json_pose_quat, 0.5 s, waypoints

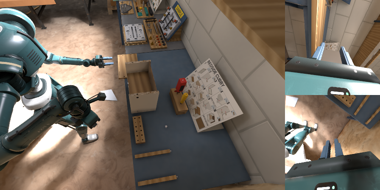R 313 -492 1163, -1 0 -100, 48 -88 0, 14. L 530 130 900, 96 -28 -1, 0 -1 100, 50. Base. Camera 428 -762 1712, 22 49 -85, 92 -40 1
{"right": {"position": [0.313, -0.492, 1.163], "rotation": [0.001, -0.969, -0.248, 0.004], "gripper": 0.014}, "left": {"position": [0.530, 0.130, 0.900], "rotation": [0.561, 0.568, 0.424, 0.427], "gripper": 0.050}, "base": [0.000, 0.000, 0.000]}

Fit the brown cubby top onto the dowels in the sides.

{"right": {"rotation": [0.000, -0.969, -0.248, 0.003]}, "left": {"position": [0.554, 0.123, 0.833], "rotation": [0.566, 0.564, 0.424, 0.426]}}
